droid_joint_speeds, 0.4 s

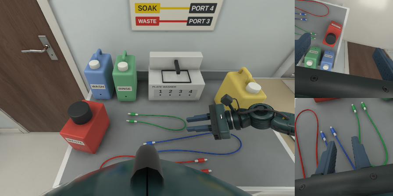R joints 50 71 -82 111 -43 31 -90, 386 -157 127, 17 86 -48, 98 -17 4, 28. L joints 23 147 22 98 -21 115 -155, 206 286 616, 0 0 -100, 0 100 0, 110. Torso joints 504. Base. Head 0 48. Camera 108 0 580, 67 0 -74, 0 -100 0

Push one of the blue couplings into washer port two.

[0.25, -0.67, -0.33, -0.38, -0.40, 0.26, 0.19, 0.75, 0.01, 0.00, 0.00, 0.01, 0.00, 0.00, 0.00, 0.00, 0.002, 0.000, 0.000, 0.000, 0.00, 0.00]
